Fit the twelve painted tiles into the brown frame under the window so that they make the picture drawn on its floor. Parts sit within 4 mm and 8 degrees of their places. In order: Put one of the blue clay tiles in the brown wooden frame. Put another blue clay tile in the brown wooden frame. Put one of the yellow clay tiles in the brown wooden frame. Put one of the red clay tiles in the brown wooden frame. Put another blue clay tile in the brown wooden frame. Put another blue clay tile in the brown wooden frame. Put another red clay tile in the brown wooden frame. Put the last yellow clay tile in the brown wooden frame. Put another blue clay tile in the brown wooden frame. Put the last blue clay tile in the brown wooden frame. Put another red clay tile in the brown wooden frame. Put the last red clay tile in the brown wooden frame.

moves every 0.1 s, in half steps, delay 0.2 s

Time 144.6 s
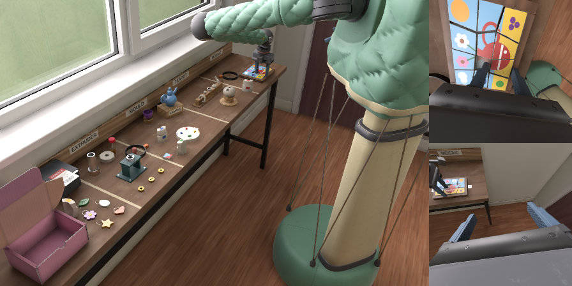C535 R663675772441559555552475582110e774699660 L574727749504600507586501449050e494631654

L475470444
L467470430
L464470419
L460470410503500500500
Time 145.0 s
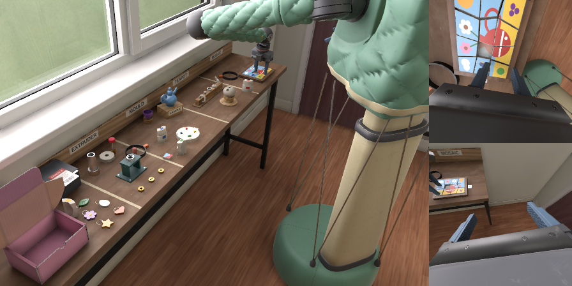C535 R663675772440559555552476582110e774699659 L570722742503600508586502449044e489629647

L455470401e455470414
L453472398501500502500e458468411
L452472396500500503500e461466409
L450474390
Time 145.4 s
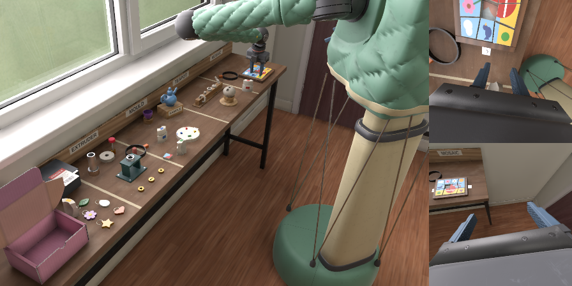C535 R663675772440559555552475582110e774699659 L562716724503599510586503449044e479623630

L450476390497500502500
L451480392498500504500
L451482392498500504500
L450482390496500505500
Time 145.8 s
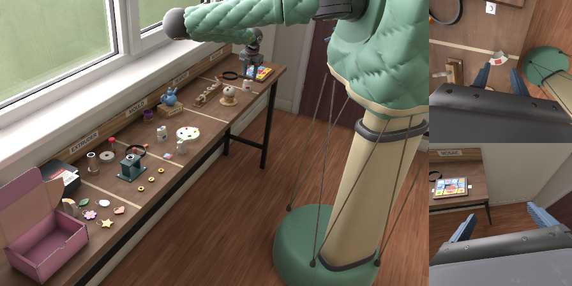C535 R663675771441559555552475582110e774699659 L549710699501600510586504449044e469614601

L450484390495500504500e489456396
L448486389495500504500
L451486392495500504500
L450488390496500505500
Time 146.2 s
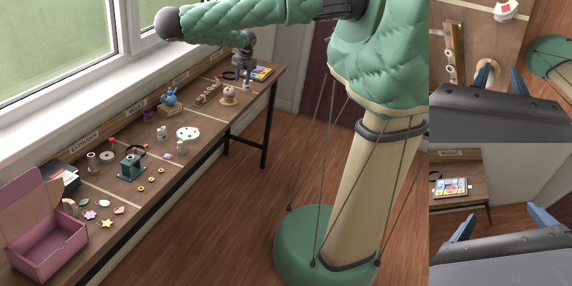C535 R663675771441559555552475582110e774699660 L539707678498600508585506448044e466607583

L448490391496500505500
L448490389494500505500
L451492392494500505500
L448492389495498504500
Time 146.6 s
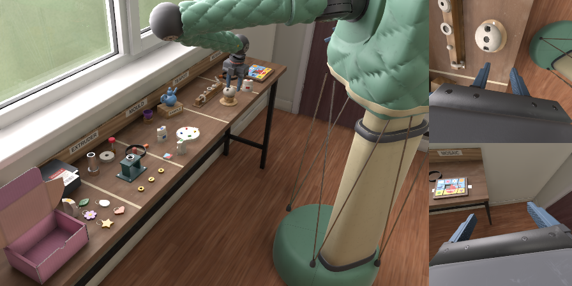C535 R663675771441559555552475582110e774699660 L527705655495600506585507448044e467597557

L448492391495498504500
L449492393
L450496390497500502500e546444402
L447496390497498502500e551444409
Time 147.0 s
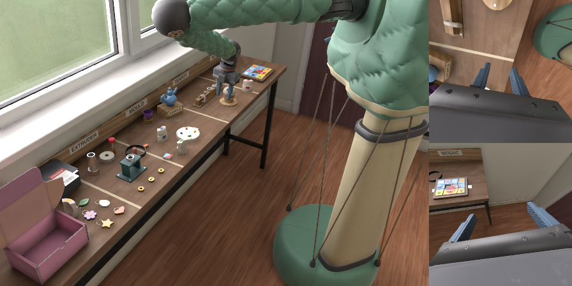C535 R663675771441559555552475582110e774699660 L515704630492600502585508449044e476582528

L445498391497498502500e553446417
L445500391497498502500e553444425
L448502394e552446436
L446504393497498500500e551450441
